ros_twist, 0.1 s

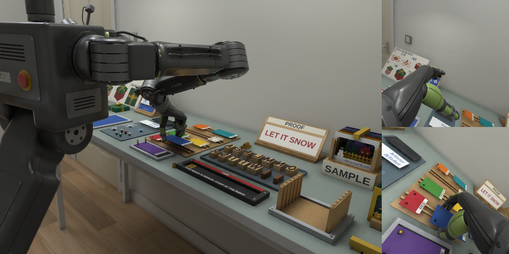R 419 -129 864, 1 0 -100, 96 -26 1, 52, tips 16 11 124, 24 79 126, 6 79 125, -10 41 58, -22 41 53. L 495 151 1175, 51 -69 -51, -86 -43 -26, 96, tips 15 12 123, 21 -106 124, 4 -106 125, -13 -107 122, -28 -104 102. Base. Camera -461 -714 1229, 83 48 -30, 51 -86 4

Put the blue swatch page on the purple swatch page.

right_twist: {linear: {x: -0.144, y: 0.148, z: 0.017}, angular: {x: 0.00, y: 0.00, z: 0.00}}
right_gripper: {position: 0.038}
right_thumb: {thumb_x: 0.000, thumb_y: 0.000, thumb_z: 0.000}
right_index: {index_x: 0.000, index_y: 0.000, index_z: 0.000}
right_middle: {middle_x: 0.001, middle_y: 0.010, middle_z: 0.007}
right_ring: {ring_x: -0.009, ring_y: 0.016, ring_z: -0.011}
right_little: {little_x: 0.000, little_y: 0.000, little_z: 0.000}
left_twist: {linear: {x: 0.000, y: 0.000, z: 0.000}, angular: {x: 0.00, y: 0.00, z: 0.00}}
left_gripper: {position: 0.096}
left_thumb: {thumb_x: 0.000, thumb_y: 0.000, thumb_z: 0.000}
left_index: {index_x: 0.000, index_y: 0.000, index_z: 0.000}
left_middle: {middle_x: 0.000, middle_y: 0.000, middle_z: 0.000}
left_ring: {ring_x: 0.000, ring_y: 0.000, ring_z: 0.000}
left_little: {little_x: 0.000, little_y: 0.000, little_z: 0.000}
cmd_vel: {linear: {x: 0.000, y: 0.000}, angular: {z: 0.00}}
